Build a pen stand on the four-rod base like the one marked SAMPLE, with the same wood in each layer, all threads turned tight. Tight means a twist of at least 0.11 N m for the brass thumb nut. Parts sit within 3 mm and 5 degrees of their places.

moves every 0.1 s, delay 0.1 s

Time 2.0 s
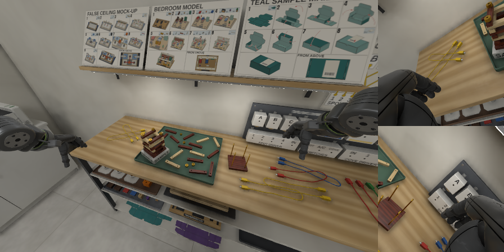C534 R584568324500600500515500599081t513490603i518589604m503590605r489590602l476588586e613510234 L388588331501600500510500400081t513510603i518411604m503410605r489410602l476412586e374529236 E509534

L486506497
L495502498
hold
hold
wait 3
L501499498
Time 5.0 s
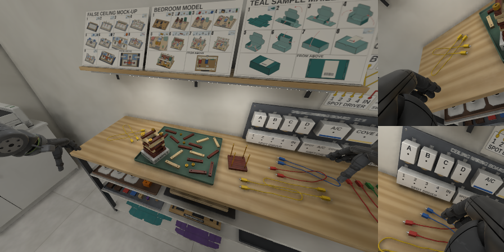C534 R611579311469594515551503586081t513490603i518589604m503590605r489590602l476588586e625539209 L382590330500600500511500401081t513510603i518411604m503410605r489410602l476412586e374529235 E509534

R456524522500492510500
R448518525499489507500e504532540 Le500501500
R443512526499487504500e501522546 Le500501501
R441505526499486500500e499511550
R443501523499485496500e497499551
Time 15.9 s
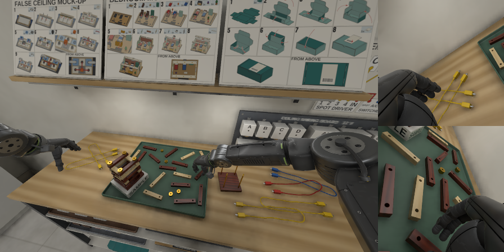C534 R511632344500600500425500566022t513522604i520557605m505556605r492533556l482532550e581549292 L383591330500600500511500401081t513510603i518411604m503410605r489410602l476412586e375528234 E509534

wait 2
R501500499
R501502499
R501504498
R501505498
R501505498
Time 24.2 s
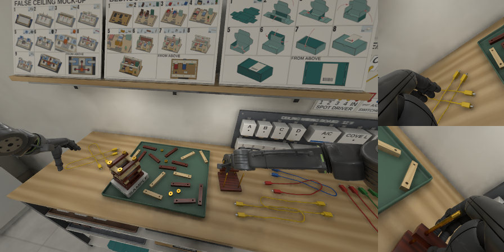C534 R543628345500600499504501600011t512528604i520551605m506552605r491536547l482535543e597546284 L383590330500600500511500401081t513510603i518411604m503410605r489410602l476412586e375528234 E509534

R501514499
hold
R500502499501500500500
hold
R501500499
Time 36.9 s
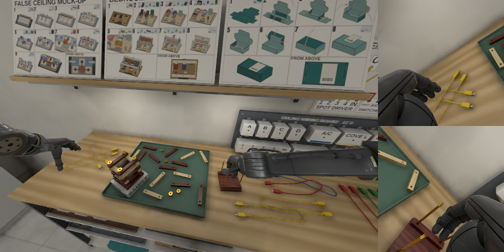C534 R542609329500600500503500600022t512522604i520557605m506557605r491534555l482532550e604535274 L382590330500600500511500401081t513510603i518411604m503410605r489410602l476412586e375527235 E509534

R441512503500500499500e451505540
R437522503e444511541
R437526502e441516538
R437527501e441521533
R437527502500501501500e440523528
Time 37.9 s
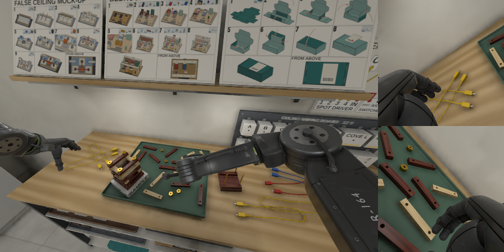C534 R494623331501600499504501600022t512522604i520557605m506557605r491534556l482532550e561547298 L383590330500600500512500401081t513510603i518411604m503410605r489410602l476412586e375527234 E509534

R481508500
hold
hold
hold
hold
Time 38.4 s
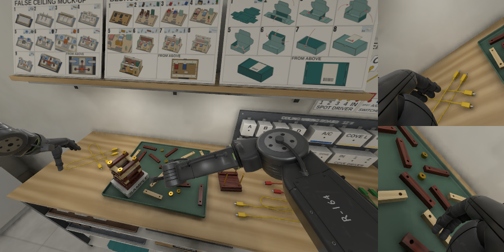C534 R485627332501600500504500600022t512522604i520557605m506557605r491534556l482532550e552551299 L383590330500600500512500401081t513510603i518411604m503410605r489410602l476412586e375527234 E509534

R500510499e501517500 Le500500501
R500520500500501500500e503530499
R501525500e503537498 Le499502501
R502523500e504535497
R501516499
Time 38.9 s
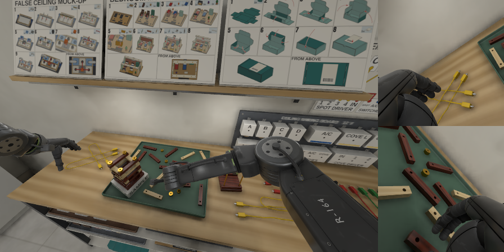C534 R484632332501600499505501600022t512522604i520557605m506557605r491534556l482532550e553559298 L383590330500600500512500401081t513510603i518411604m503410605r489410602l476412586e375527234 E509534

hold
hold
hold
hold
Rt501504500i500495500m500495500
hold
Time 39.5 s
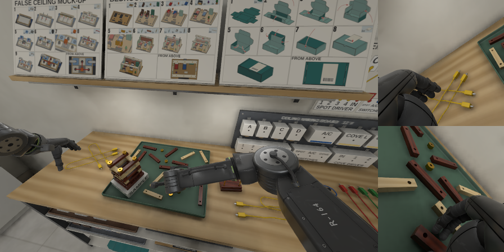C534 R484636332501600500505500600022t512522604i520557605m506557605r491534556l482532550e554565298 L383590330500600500511500401081t513510603i518411604m503410605r489410602l476412586e375528234 E509534

Ri500495500m500495500
Rt500503501i500496500m500496500
Rt500502499i499498499m500498499
Rt501509497i499495498m499496498r500500498l500501499
Rt502516494i498492497m499493496l501500498
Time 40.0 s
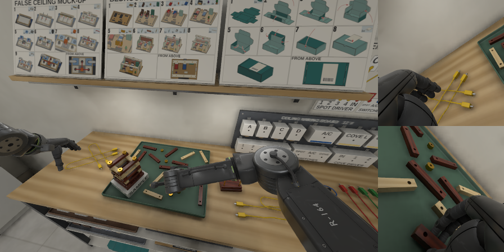C534 R484636332501600500505500600014t513525605i520552605m506551605r491534555l482533550e554564298 L383590330500600500511500401081t513510603i518411604m503410605r489410602l476412586e375528234 E509534

Rt502518493m499492496r500500497
Ri499491497l501500498
Rt501517494r500500498l501500498
Rm500492497r500500498
Rr500500498l500500498
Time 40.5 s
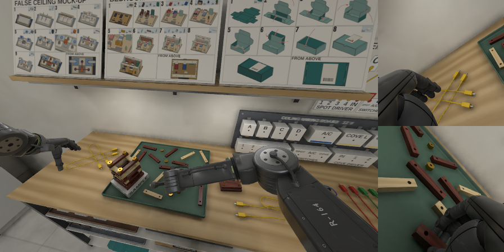C534 R484636332501600500505500600011t513527604i520551605m505551604r491534552l483533547e554564298 L383590330500600500511500401081t513510603i518411604m503410605r489410602l476412586e375528234 E509534

R502493499500499501500
R504481499500498501500i498491497r500500498l500500498e507487501
R509474499500493500500e512475502
R517475499500487500500
R523479499500481500500r500501498l500501499
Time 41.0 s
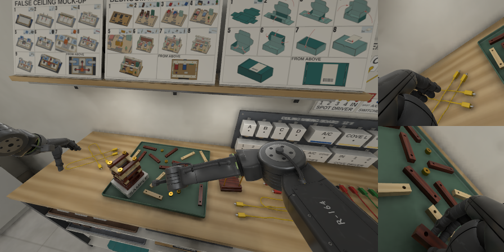C534 R486631332501600500500500600011t512527604i520551605m506551605r492534550l482533544e556561298 L383590330500600500511500401081t513510603i518411604m503410605r489410602l476412586e375527234 E509534

R527481500500478500500
R528483499500477500500
R528483499500476500500e540481490
R528484499500476500500e539480488
R528483499499476501500e538480486
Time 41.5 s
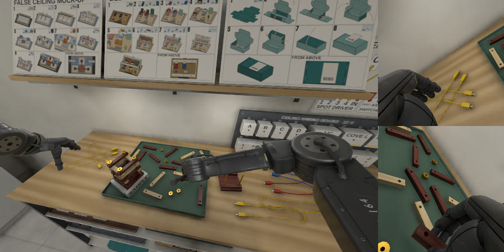C534 R496623332501600500469500595011t512527603i520551605m506551605r492534548l482534544e571552296 L383590330500600500511500401081t513510603i518411604m503410605r489410602l476412586e375528234 E509534

R529484499499476501500e534479485
R529483499499476500500
R528483499500476500500
R528483500500477500500
R528483500500477501500
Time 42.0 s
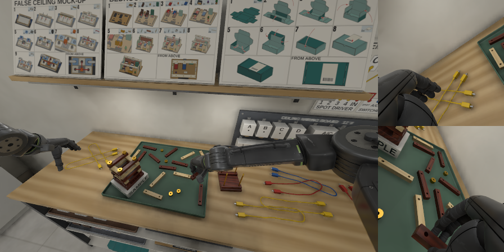C534 R508617332501600500439501579011t512527603i520551605m506551605r492534548l482534544e585543290 L383590330500600500511500401081t513510603i518411604m503410605r489410602l476412586e375528234 E509534

R528483500500477501500
R529483500500477501500
R528482501500477500500t503516494m499491496r500501499l500501499
R528483500500476500500
R528483500500476500500
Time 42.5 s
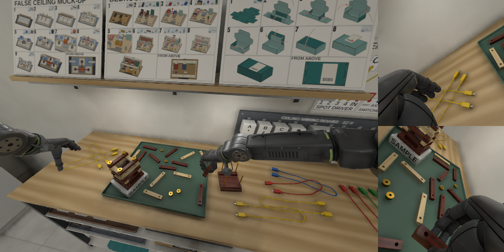C534 R519611333501600500417501556011t512527604i520551605m505551605r492535548l482534543e595537283 L383590330500600500511500401081t513510603i518411604m503410605r489410602l476412586e375528234 E509534

R528484499500475501500e521519487
R528484499500475501500
R528486499500475501500
R528488499500476500500
R526491499500478500500
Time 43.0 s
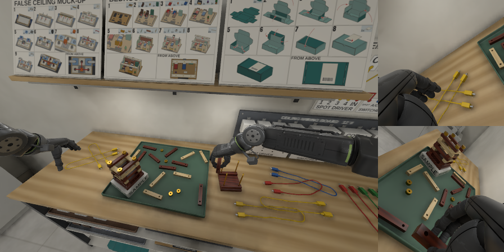C534 R530604333500600500403500524011t513527604i520551605m505551605r492535547l482535543e603544278 L383590330500600500511500401081t513510603i518411604m503410605r489410602l476412586e375528234 E509534

R522494499500481500500
R516497498500486500500
hold
R504499499
hold
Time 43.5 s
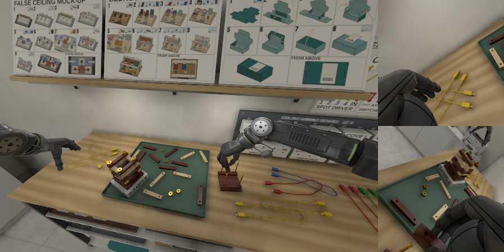C534 R537602333500600500400500503011t513527604i520551605m505551605r492535547l482535543e605548276 L382590330500600500511500401081t513510603i518411604m503410605r489410602l476412586e375528234 E509534

hold
hold
R502507499
R503514500
R503517500
R502515500500499500500e498504502
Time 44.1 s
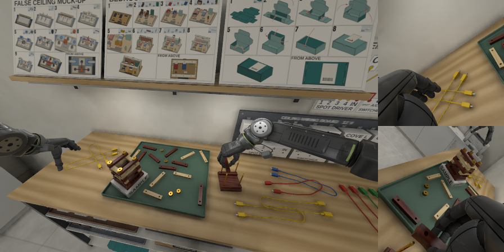C534 R537604333500600500400500503011t513527604i520551605m505551605r492535547l482535543e605549277 L382590330500600500511500401081t513510603i518411604m503410605r489410602l476412586e375528234 E509534

R501512499e498503502
R501508499
R500505499
hold
hold
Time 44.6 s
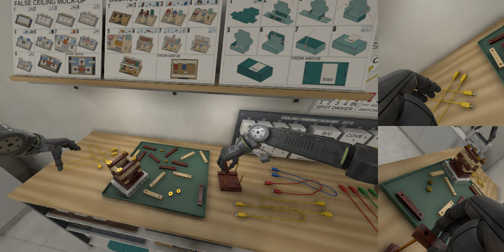C534 R538609333500600500400500502011t513527604i520551605m505551605r492535547l482535543e604551277 L382590330500600500511500401081t513510603i518411604m503410605r489410602l476412586e375528234 E509534

hold
R501505498
R501511498
R501520499
R501526499
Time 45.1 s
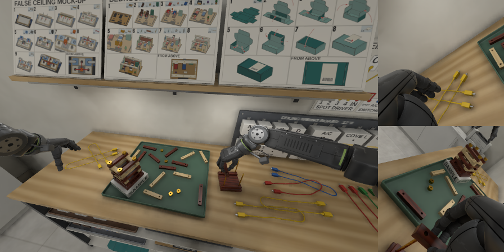C534 R538612333500600500400500502011t513527604i520551605m505551605r492535547l482535543e604551277 L382590330500600500511500401081t513510603i518411604m503410605r489410602l476412586e375528234 E509534

R501531499
R501533498
R501533499t501516495r500501500e495515504
R501531499
R500526499
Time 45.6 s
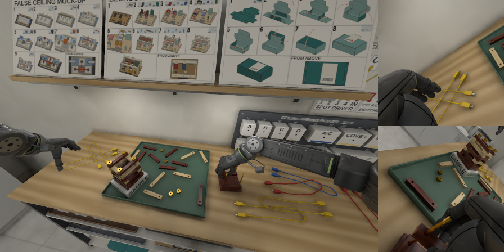C534 R538625333500600499400500502011t513527604i520551605m505551605r492536547l482535543e603558278 L382590330500600500511500401081t513510603i518411604m503410605r489410602l476412586e375528234 E509534

R501520499
R501512499
hold
hold
hold
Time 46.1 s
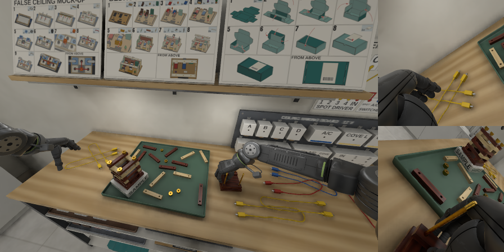C534 R538631333500600500400500502011t513527604i520551605m505551605r492536547l482535543e602561279 L382590330500600500512500401081t513510603i518411604m503410605r489410602l476412586e375528234 E509534

R500500499
hold
Rt500509497i499496498m500496498
Rt500501500i500501500m500500501
Rt500499500m500501500
Rt500499500i500502500m500502500
Rt500498500i500502500m500502500
Rt500498500i500503500m500503500
Rt500497500
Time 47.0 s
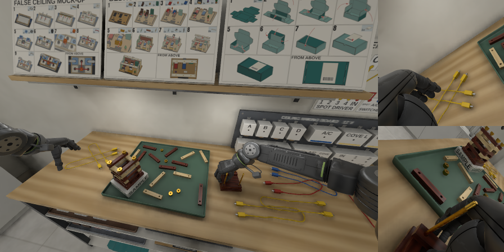C534 R538631333500600500400500502016t512525604i520553605m505553605r492536547l482535543e602561279 L382590330500600500511500401081t513510603i518411604m503410605r489410602l476412586e375528234 E509534

Rt500498500i500502500m500503500r500500501l500500502
Ri500502500r500498505l500499502
Rr500499504l500498505
Rl500499503
Rr500498503
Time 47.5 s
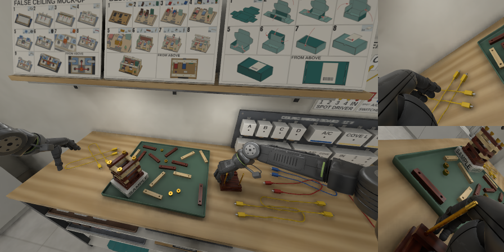C534 R538631333500600500400500502022t512522604i520556605m505556605r492535551l482534545e602561279 L382590330500600500511500401081t513510603i518411604m503410605r489410602l476412586e375528234 E509534

R501492499r500498503l501500501
R501478499
R501461499l500500501e505479497
R501445498r500501501l500500501e507471496
R498438501500502501500l500500501e504469497
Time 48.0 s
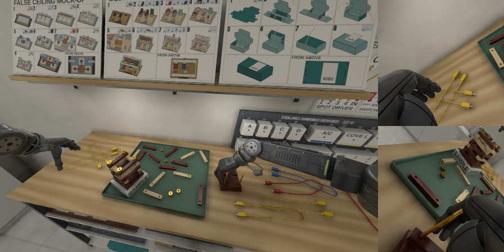C534 R538625333500600500400500502022t512522604i520557605m505556605r492533554l482533548e603559279 L382590330500600500511500401081t513510603i518411604m503410605r489410602l476412586e375528234 E509534

R492440505500506500500l500500501e500469499
R483455512500511500500r500500501l500500501
R474477520500517500500l500500501
R467495525500521500500
R464505529500524501500
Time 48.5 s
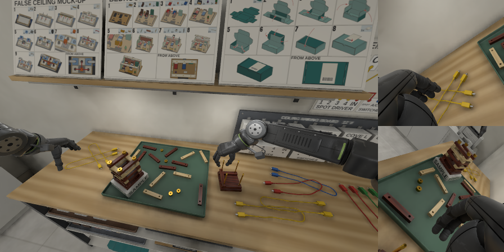C534 R533605337500600500401500512022t512522604i520557605m505556605r492534555l482533549e602548280 L382590330500600500512500401081t513510603i518411604m503410605r489410602l476412586e375528234 E509534

R462509529501525501500e467491523
R462510529501525501500e463489523
R462510529501525500500e458487523
R462510529501525500500e453486522
R465509528502524500500
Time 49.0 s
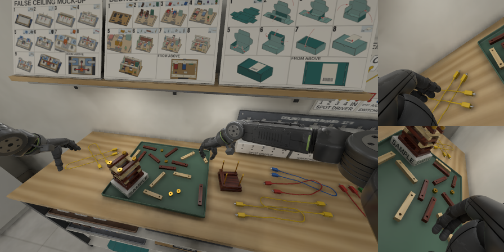C534 R518609349500600499411501545022t512522604i520557605m505556605r492533556l482533550e588544288 L383590330500600500512500401081t513510603i518411604m503410605r489410602l476412586e375528234 E509534

R470507524502520500500
R478505517502515500500
Re483501506
R495501503
hold
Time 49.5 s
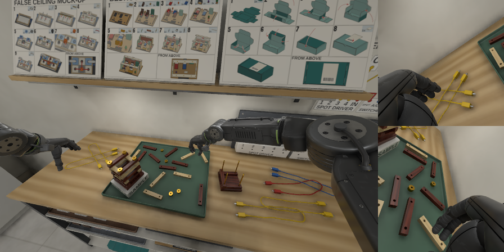C534 R506611358501600500425501566022t512522604i520557605m505556605r492533556l482533550e574540294 L383590330500600500512500401081t513510603i518411604m503410605r489410602l476412586e375527234 E509534

hold
hold
B500501500
B500507500
B500518500
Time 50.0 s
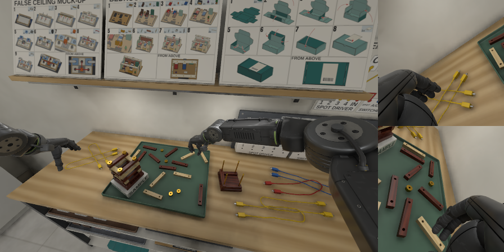C534 R506612358501600501426500567022t512522604i520557605m505556605r492533556l482533550e573541294 L383590330500600500511500401081t513510603i518411604m503410605r489410602l476412586e375528234 E509534

B500530500
B500541500
B500548500
B500551500
B500550500
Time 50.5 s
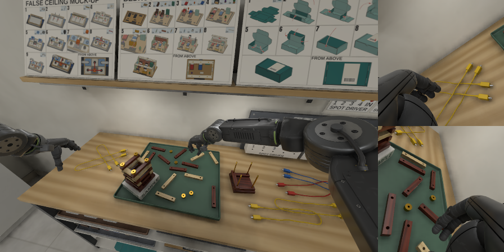C534 R505612358500600501426500567022t512522604i520557605m505556605r492533556l482533550e572541294 L382590330500600500512500401081t513510603i518411604m503410605r489410602l476412586e375528234 E509534

B500545500
B500537501
B500526501
B500513500
hold
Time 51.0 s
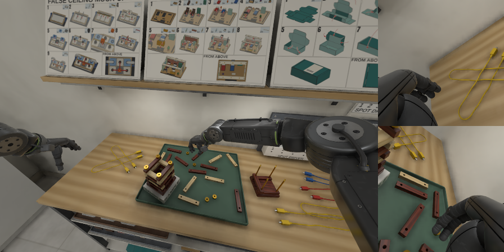C534 R507612358501600501426500567022t512522604i520557605m505556605r492533556l482533550e575541294 L384590330500600500512500401081t513510603i518411604m503410605r489410602l476412586e377527234 E509534

hold
hold
hold
hold
hold
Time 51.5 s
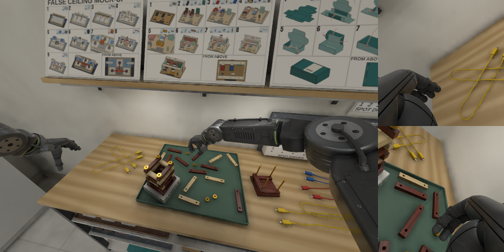C534 R506612359500600501426500567022t512522604i520557605m505556605r492533556l482533550e572541294 L382590330500600500511500401081t513510603i518411604m503410605r489410602l476412586e374528234 E509534

hold
hold
hold
hold
R500501500
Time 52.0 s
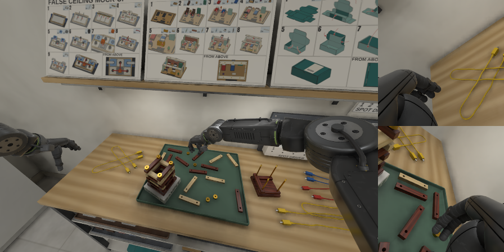C534 R506612358500600501426500567022t512522604i520557605m505556605r492533556l482533550e573541294 L383590330500600500511500401081t513510603i518411604m503410605r489410602l476412586e375528234 E509534

R502507507
R504516516
R506527528
R508536536
R508536535
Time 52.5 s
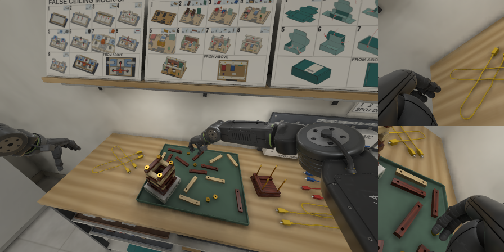C534 R506616363501600500426500567022t512522604i520557605m505556605r492533556l482533550e571547296 L383590330500600500511500401081t513510603i518411604m503410605r489410602l476412586e375528234 E509534

R507530528
R505519517
hold
hold
hold
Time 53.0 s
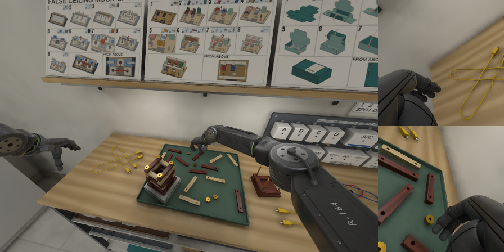C534 R508627374500600500426500567022t512522604i520557605m505556605r492533556l482533550e562562297 L383590330500600500512500401081t513510603i518411604m503410605r489410602l476412586e375527234 E509534

hold
hold
R501510499
R501520498
R501525498
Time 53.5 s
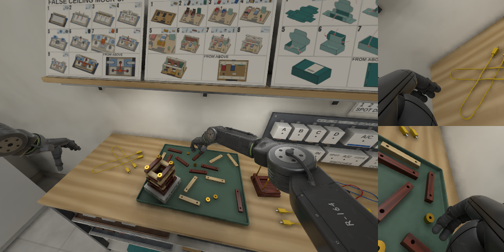C534 R509629374500600501426500567022t512522604i520557605m505556605r492533556l482533550e562563297 L383590330500600500511500401081t513510603i518411604m503410605r489410602l476412586e375528234 E509534

R501523499
R501516499
hold
R501502498
hold
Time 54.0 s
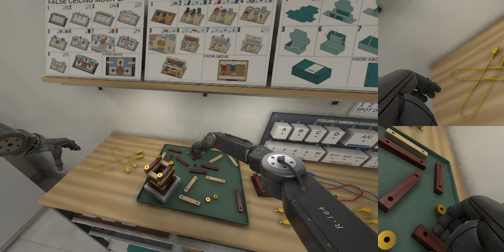C534 R509636374500600500426500567022t512522604i520557605m505556605r492533556l482533550e559569297 L383590330500600500511500401081t513510603i518411604m503410605r489410602l476412586e375527234 E509534

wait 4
R501498498
hold
hold
hold
Rt500502500i500498500m500497500
Rt500505500i500496500m500495500
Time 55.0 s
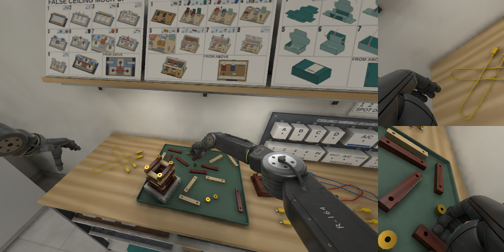C534 R509636374501600501426500567022t512522604i520557605m505556605r492533556l482533550e559569297 L383590330500600500511500401081t513510603i518411604m503410605r489410602l476412586e375528234 E509534

Ri500496500m500495500
Rt500504500i500496500m500496500
Rt501500500i499500500m500499500
Rt501507498i499497499m500496498r500500499
Rt502515495i499494498m500493496r500500497l500500498
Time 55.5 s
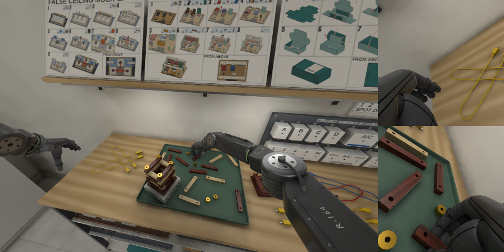C534 R509636374501600501426500567015t513525605i520553605m505552606r492533556l482533550e559569297 L383590330500600500511500401081t513510603i518411604m503410605r489410602l476412586e375528234 E509534

Rt502519493i499492497m499491496l501500498
hold
Rt501517494i499491497m499491496r500500498l501501498
Rr500500498l500500498
Rr500500498l500500498
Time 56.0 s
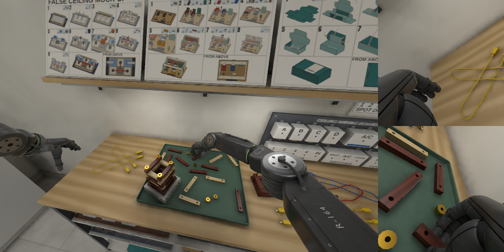C534 R509636374501600501426500567011t513528604i520552605m505551605r492533552l483534547e559569297 L383590330500600500511500401081t513510603i518411604m503410605r489410602l476412586e375528234 E509534

R501497498r500500498l500500498
R504487497e506489502
R509476493500498500500r500500498l500500498e518480501
R524471483500494500500e538475498
R539471473500489500500e556475489
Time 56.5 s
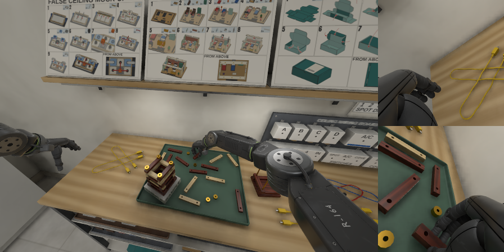C534 R510632373501600501425500566011t513528604i520551605m505551605r492533549l482534544e562566297 L383590330500600500511500401081t513510603i518411604m503410605r489410602l476412586e375527234 E509534

R550473465499486500500r499501499l500501499e564478482
R555475462499484500500e564483476
R556476461499483500500
R556476461499483500500
R556476461499483501500r500501499l500501500
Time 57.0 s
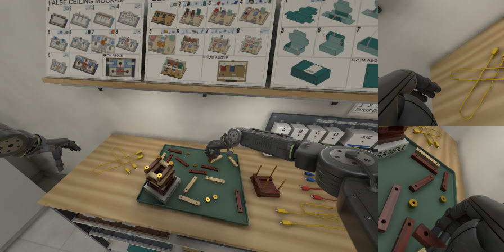C534 R530622360501600501414500550011t513528604i520551605m505551605r491534548l482534543e586557290 L383591330500600500511500401081t513510603i518411604m503410605r489410602l476412586e375528234 E509534

R556476461499483501500
R557476461499484500500e543493465
R557476461499484500500e537492465
R557476461499483500500e533492465
R556476461499483500500
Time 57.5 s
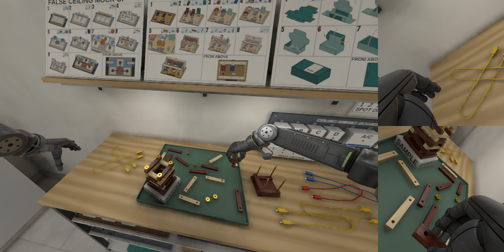C534 R553612345501600501405500530011t513528604i520551605m505551605r491535547l482535543e606554276 L382590330500600500511500401081t513510603i518411604m503410605r489410602l476412586e375528234 E509534

R556477461498483500500
R555478461498484500500
R549482466499486500500
R540487472499488500500
R526493482499492500500
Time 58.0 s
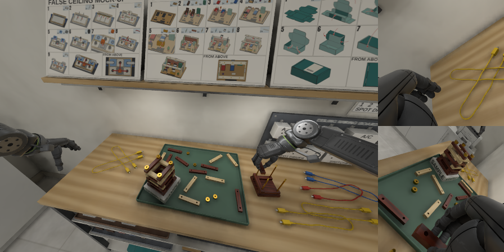C534 R574603331500600501400500509011t513528604i520551605m505551605r491535547l482535543e617552261 L382590330500600500511500401081t513510603i518411604m503410605r489410602l476412586e375528234 E509534

hold
R505499496
hold
hold
B500499500
B501490500
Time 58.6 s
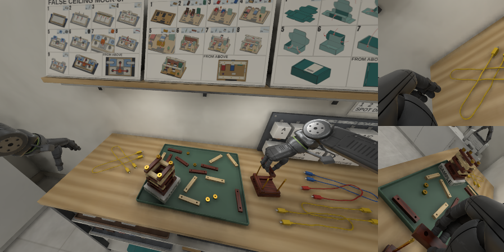C534 R579602327500600500400500503011t513528604i520551605m505551605r491535547l482535543e619552258 L382590330500600500511500401081t513510603i518411604m503410605r489410602l476412586e375528234 E509534

B503476500
B504466501
B504466500
B502477500
hold
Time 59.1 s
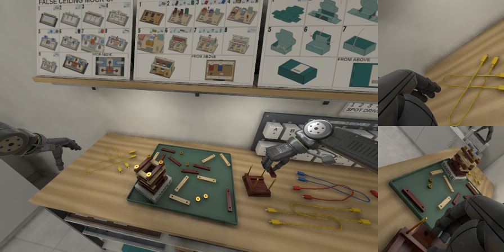C534 R579603327500600500400500503011t513528604i520551605m505551605r491535547l482535543e618553258 L383590330500600500511500401081t513510603i518411604m503410605r489410602l476412586e374528234 E509534

hold
hold
hold
R506501499
hold
